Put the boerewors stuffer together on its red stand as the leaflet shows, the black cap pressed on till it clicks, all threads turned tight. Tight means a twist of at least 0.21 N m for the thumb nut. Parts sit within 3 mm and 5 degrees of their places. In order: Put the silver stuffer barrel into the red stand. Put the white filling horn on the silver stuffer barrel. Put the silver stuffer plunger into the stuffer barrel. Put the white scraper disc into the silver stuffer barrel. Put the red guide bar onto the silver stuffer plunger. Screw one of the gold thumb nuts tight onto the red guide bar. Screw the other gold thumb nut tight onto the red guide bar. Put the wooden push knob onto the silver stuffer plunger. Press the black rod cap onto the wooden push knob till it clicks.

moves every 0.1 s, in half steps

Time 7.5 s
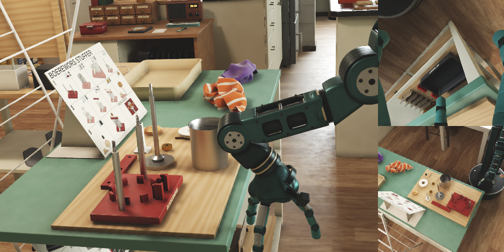C519 R532651501500600500400500501148t500416653i573542653m427542653e574568494

hold
R499498498500506500500t500506500i495497500m505497500
R496496498499514498500t500512500i490494500m510494500
R492494495501522497500t500511500i490494500m510494500
R489492493501530497500t500509500i492495500m508495500
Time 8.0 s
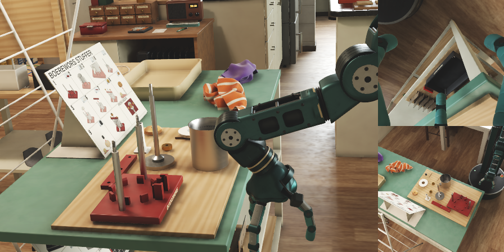C519 R531650500501600500401501513128t500428653i562536653m438536653e573567494

R488490491501536497500t500505500i497498500m503498500
R488488491501538497500t500498500
R488488491499536498500t500505501i486492501m514492501
R489490493499536498500t500498500i499499500m501499500
R490490492498536497500t500503500i497498500m503498500
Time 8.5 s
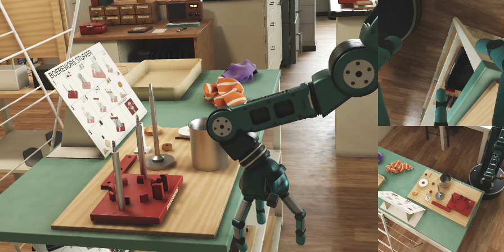C519 R528648497504600500412503547113t500431653i555532654m445532654e570565496

R488490491498536497500t500500499i506503499m494503499
R488490491501536497500
R488488491501536497500
R491486489499536498500
R492484486499536498500
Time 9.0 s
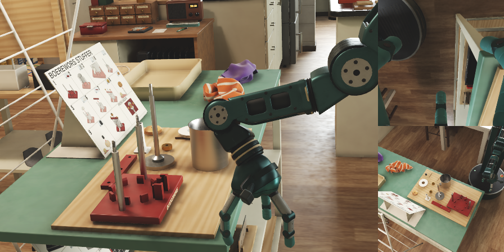C519 R525644495506600498433506574119t500432653i559534653m441534653e570564498

R497482483501536497500
R499478479502536496500
R504472475502536496500
R506466471502536499500
R513458462503536498500
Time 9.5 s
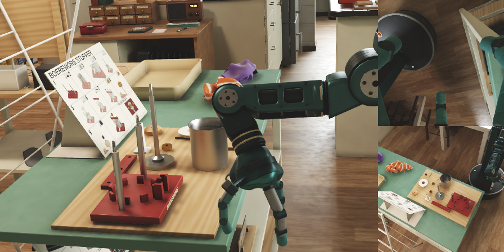C519 R525636488508600498463505593119t500432653i559534653m441534653e577569496

R521448453505536497500
R530438445505534497500
R538432438507530496500
R539432437507528496500
R536436444507526496500
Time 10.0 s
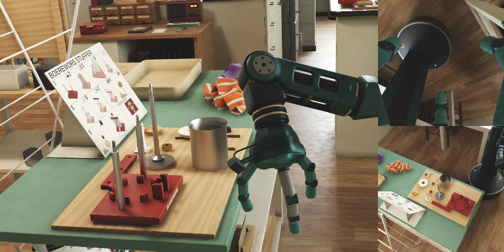C519 R534619472510599501492499600119t500432653i559534653m441534653e590575489

R527450456504520495500
R518472471501512497500
R508488486499506498500
R502496496
R500498500500500500500
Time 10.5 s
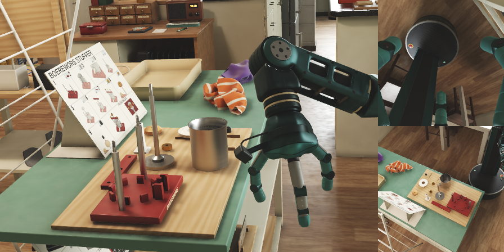C519 R537613467512599502500498600119t500432653i559534653m441534653e593576487

hold
hold
B500500498
B500500492
B500500483
B500500474
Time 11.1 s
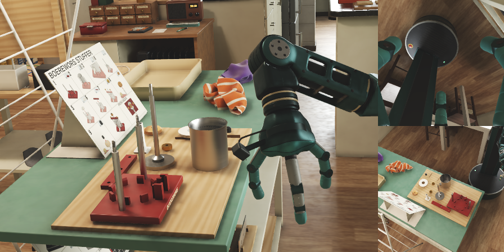C519 R537613470512599501504498600119t500432653i559534653m441534653e593576488

R499500503 B500500466
B500500458
B500500452
B500500445
B500500439
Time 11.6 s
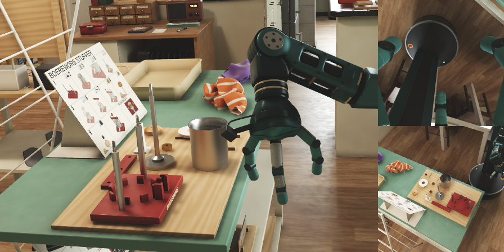C519 R535613489512599499522498598119t500432653i559534653m441534653e594576496

R501500502 B500500434
B500500429
B500500425
B500500423
R500500500 B500500421
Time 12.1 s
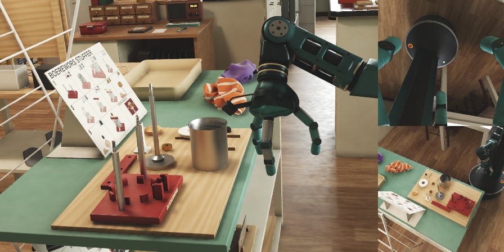C519 R539613518511599496548498588119t500432653i559534653m441534653e597576508

B500500419
B500500417
B500500418
B500500420
B500500422
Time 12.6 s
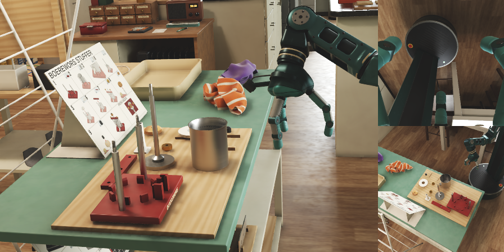C519 R551613544510599493570498571119t500432653i559534653m441534653e605576519

B500500425
B500500429
B500500434
B500500439
B500500445
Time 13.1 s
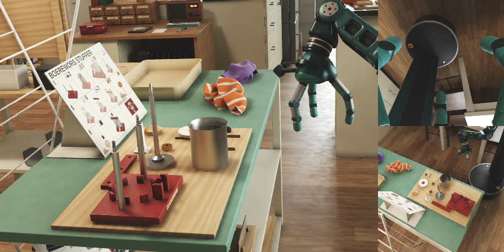C519 R570613566507599490588498548119t500432653i559534653m441534653e614576527

B500500451
B500500459
R499500498 B500500467
B500500474
B500500482
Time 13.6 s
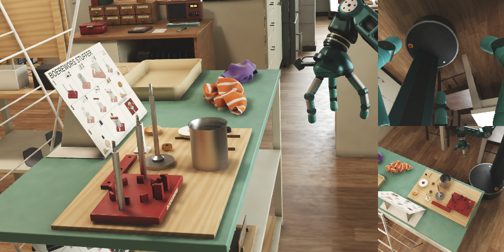C519 R581613575506599490593498536119t500432653i559534653m441534653e620576530

R497500499 B500500491
B502500498
B509500500
B520500500
B530500500
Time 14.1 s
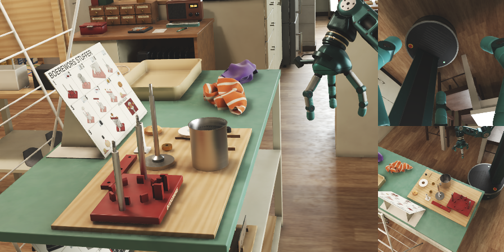C519 R581612578506599490594498535119t500432653i559534653m441534653e620576534

B539500500
B547500500
B554500499
B560500499
B564500498
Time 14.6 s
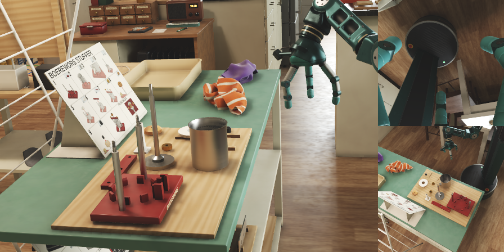C519 R570613607506599490594498535119t500432653i559534653m441534653e610576560

B566500498
B567500498
B567500499
B564500499
B560500499
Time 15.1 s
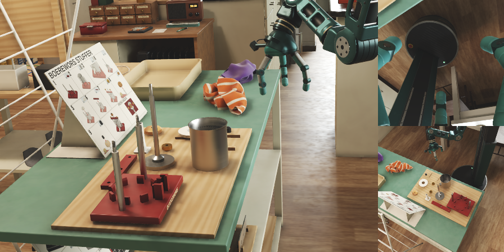C519 R558613642506599489594498535119t500432653i559534653m441534653e598576594

B555500499
B549500499
B540500499
B531500499
B522500499
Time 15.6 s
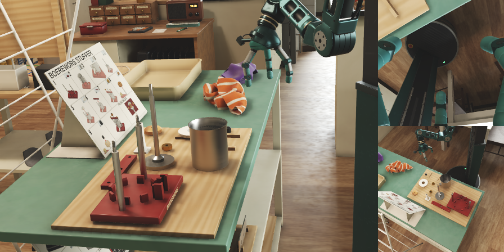C519 R551613664506599489594498534119t500432653i559534653m441534653e590576617

B512500500
B503500503
B499500511
B499500524
B500500536
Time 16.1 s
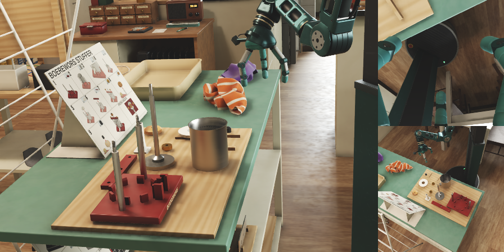C519 R547613662506599490592498539119t500432653i559534653m441534653e588576619

B500500547
R497502502 B500500556
B500500563
B500500569
R501498497 B500500574
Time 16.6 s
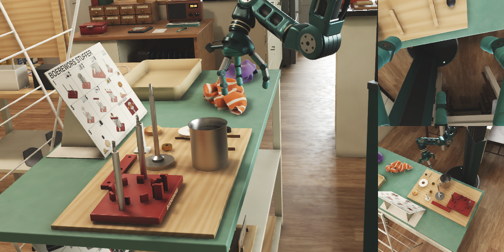C519 R528613646508599491581498559119t500432653i559534653m441534653e579576614

B500500576
B500500577
B500500575
B500500571
B500500566
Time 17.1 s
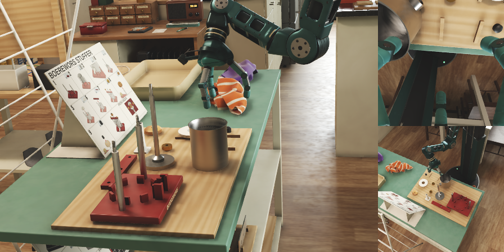C519 R512613622511599494561498579119t500432653i559534653m441534653e570576605

B500500559
B500500550
B500500539
R501500502 B500500527
B500500516
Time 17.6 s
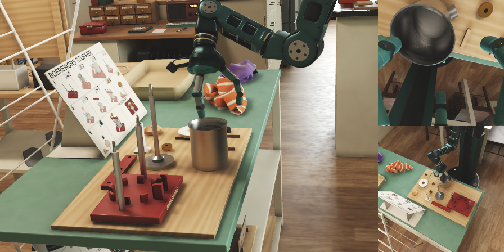C519 R507613606511599496548498588119t500432653i559534653m441534653e565576598

R501500502
R501500502
hold
hold
hold
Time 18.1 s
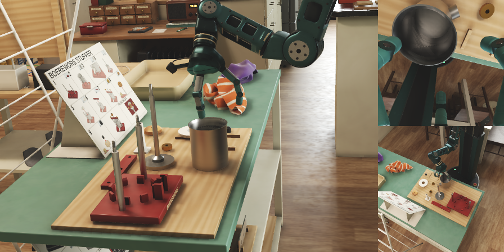C519 R507613606511599496548498588119t500432653i559534653m441534653e565576598

R496502493500498500500
R492504486
R484506477500496500500
R479508468500492500500
R481506472
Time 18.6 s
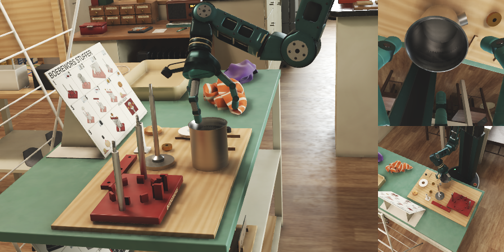C519 R503614601512599496544498590119t500432653i559534653m441534653e564576597

R487504482500496500500
R495504491
hold
hold
hold
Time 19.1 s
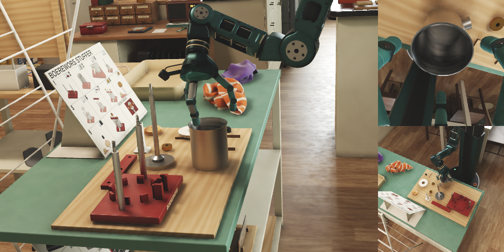C519 R502615599512599497543498590119t500432653i559534653m441534653e562576596

R500510500500504500500
R500522500500506500500
R500538500500506500500
R500548500500504500500
R500546500
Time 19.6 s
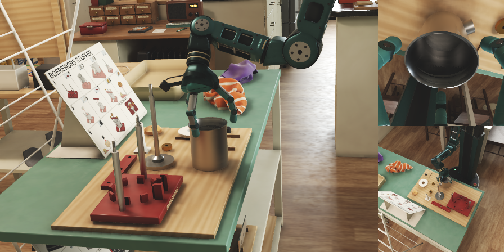C519 R502624599512599496546498589119t500432653i559534653m441534653e564576596

R500538500t500506500i498499500m502499500
R500528500t500511500i493496500m507496500
R500522500t500513500i490494500m510494500
Rt500508500i490494500m510494500
Rt500504500i490494500m510494500
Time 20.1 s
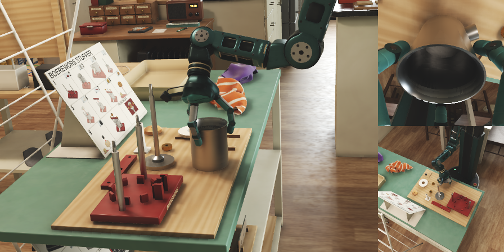C519 R502630599512599496546498589098t500444653i550529653m450529653e565577595

R501500502t500499500
Rt500514499i475486496m524486496
Rt500529495i460477488m540477488
Rt500533494i456475485m543475485
hold
Rm542475485
Rm542475485
Ri458475485m542475485
R500498500
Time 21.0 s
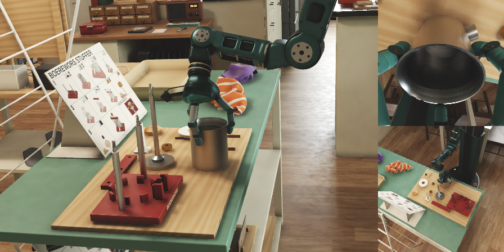C519 R502630599511599496546498589093t500445652i547527652m453527652e566577595

R500486500
R498470501i458474485m542474485
R491448508504496502500i458474485m542474485
R482430520509488507500i458474485m542474485
R464434542517474513500i458474485m542474485
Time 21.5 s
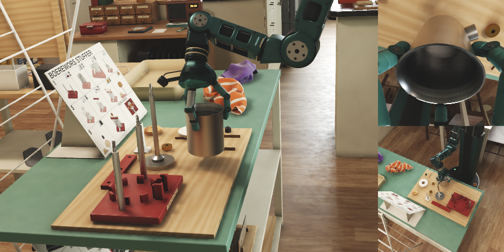C519 R499618603508600501540495591093t500445652i547527652m453527652e563576596

R448448561523464519500i458474485m542474485
R437460570528456523500i458474485m542474485
R431468571530452524500i458474485m542474485
R427470564532450523500i458474485m542474485
R420466557531448521500i458474485m542474485
